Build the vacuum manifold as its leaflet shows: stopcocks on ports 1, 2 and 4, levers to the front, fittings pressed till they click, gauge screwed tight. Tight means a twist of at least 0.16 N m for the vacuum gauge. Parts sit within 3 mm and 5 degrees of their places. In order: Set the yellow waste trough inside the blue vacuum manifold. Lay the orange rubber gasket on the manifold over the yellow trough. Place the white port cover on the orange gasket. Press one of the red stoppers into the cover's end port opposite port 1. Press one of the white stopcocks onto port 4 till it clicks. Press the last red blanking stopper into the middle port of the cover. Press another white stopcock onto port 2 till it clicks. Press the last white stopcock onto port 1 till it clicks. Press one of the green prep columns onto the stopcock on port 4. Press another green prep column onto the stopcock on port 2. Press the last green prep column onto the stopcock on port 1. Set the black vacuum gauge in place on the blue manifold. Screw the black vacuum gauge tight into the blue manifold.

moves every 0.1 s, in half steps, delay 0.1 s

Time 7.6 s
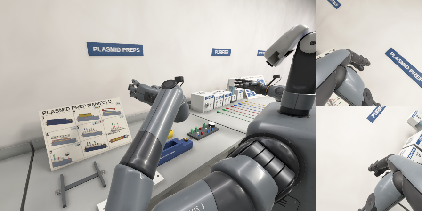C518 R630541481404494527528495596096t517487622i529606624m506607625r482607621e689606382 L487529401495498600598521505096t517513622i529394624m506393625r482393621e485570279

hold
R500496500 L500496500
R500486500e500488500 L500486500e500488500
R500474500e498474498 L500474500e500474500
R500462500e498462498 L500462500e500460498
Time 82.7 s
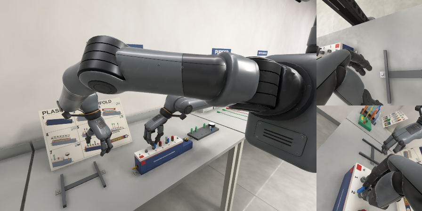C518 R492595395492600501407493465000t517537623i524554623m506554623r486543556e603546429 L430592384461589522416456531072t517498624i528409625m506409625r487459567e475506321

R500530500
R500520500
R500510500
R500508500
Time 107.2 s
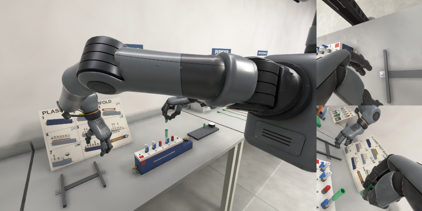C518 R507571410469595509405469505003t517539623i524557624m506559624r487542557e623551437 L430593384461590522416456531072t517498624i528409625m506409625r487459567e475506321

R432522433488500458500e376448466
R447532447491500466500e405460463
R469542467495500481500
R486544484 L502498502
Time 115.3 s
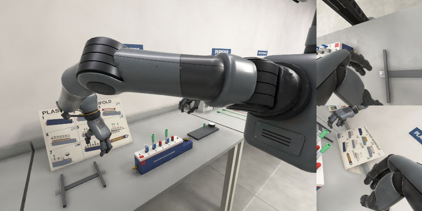C518 R543573444464590525407462503022t516528623i525566624m506566624r487540567e672542438 L429593384462590522416456531072t517498624i528409625m506409625r487459567e475506321

R585540588502502484500e563432487
R583544588497502481500e546422493
R580548587490502476500 L500502500
R576550585482500471500
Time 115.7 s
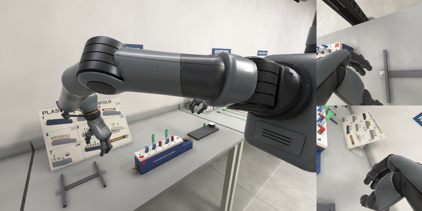C518 R562583463477594524403475504022t516528623i525566624m506566624r487540567e682527436 L429593384462590522416456531072t517498624i528409625m506409625r487459567e475506321

R567548575478500472500
R559550566475500476500
R554560559475500478500
R549568552476500482500
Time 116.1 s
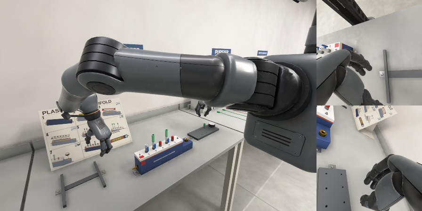C518 R575595478494600507400494507022t516528623i525566624m506566624r487540567e678518439 L429593384461590522416456531072t517498624i528409625m506409625r487459567e475506321

R535568534483500489500
R521558520
R509534507
hold
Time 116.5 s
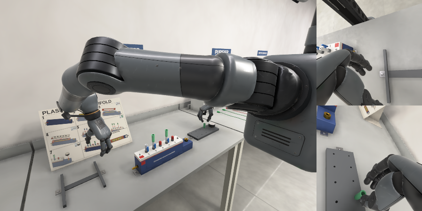C518 R581607483499600500400499507022t516528623i525566624m506566624r487540567e675524440 L429593384461590522416456531072t517498624i528409625m506409625r487459567e475506321

hold
hold
R500514500t501502500i500498500m500498500
R500530500t501504500i500496500m500496500
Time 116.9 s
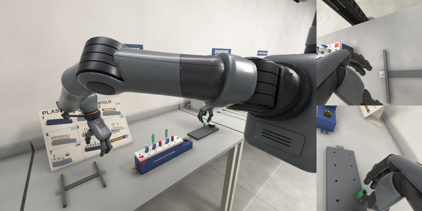C518 R581608483499600500400499507021t516528623i525566624m506566624r487540567e675524440 L429593384461590522416456531072t517498624i528409625m506409625r487459567e475506321

R500534500
R500526500t500504500i500496500m500496500
Rt500503500i500496500m500496500
R500504498t500503500i500496500m500496500
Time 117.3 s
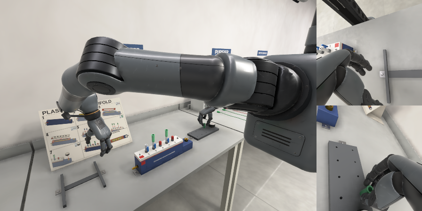C518 R581613483499600500400499507012t517533623i525561624m506561624r487540567e673527441 L429593384461590522416456531072t517498624i528409625m506409625r487459567e475506321

Rt500503500i500496500m500496500
Rt500504500i500496500m500496500
R500500500t500499500i500495500m500501500
Rt500503499i500499499m500499499
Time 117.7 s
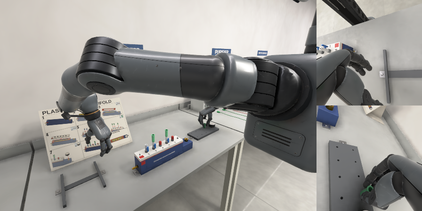C518 R581613483499600500400499507007t517534624i524557625m506558625r487540567e673527441 L429593384461590522416456531072t517498624i528409625m506409625r487459567e475506321

Rt501511496i500496498m500495497r500500498
Rt502516495i500495498m500493497r500500497
Rt501512496i500495498m500494498
R500498500t501512496i500494498m500493498r500500497
